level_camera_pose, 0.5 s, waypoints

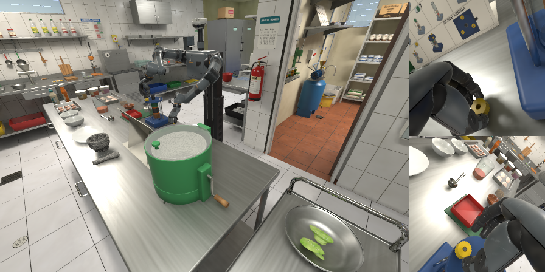R -465 385 1295, 1 100 1, -82 0 57, 42, tips 17 18 124, 26 77 125, 6 77 124, -13 40 66. L -276 637 1272, 0 100 0, 34 0 94, 21, tips 17 -29 123, 25 -68 124, 6 -65 123, -14 -43 57. Base. Camera 656, -2 51 86, 100 3 0
R384596574501600501418500557042t500500500i500500500m500500500r500500500 L431659568500600500534500594021t500500500i500500500m500500500r500500500 B500500500

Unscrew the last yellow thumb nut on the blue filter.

R384605573501600501418500557040t500501500i500499500m500499500r500500501 L431660568500600500534499594006t502481495i499509498m500508497
